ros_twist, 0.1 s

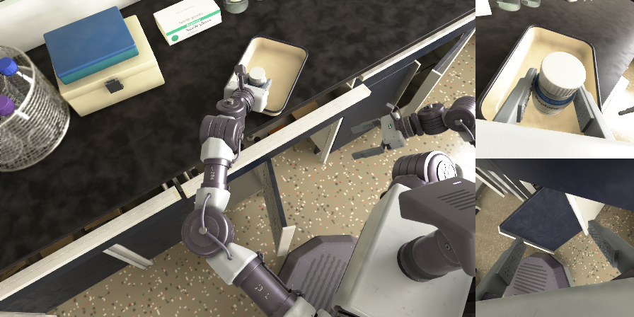R 225 -394 334, 72 41 -56, 32 -91 -26, 104. L 553 -349 519, 13 -88 -45, -99 -15 0, 55. Camera 242 215 1340, 26 -34 -90, -87 -49 -7

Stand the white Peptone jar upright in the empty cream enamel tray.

right_twist: {linear: {x: 0.000, y: 0.000, z: 0.000}, angular: {x: 0.00, y: 0.00, z: 0.00}}
right_gripper: {position: 0.104}
left_twist: {linear: {x: 0.004, y: -0.002, z: -0.063}, angular: {x: 0.00, y: 0.00, z: 0.00}}
left_gripper: {position: 0.045}
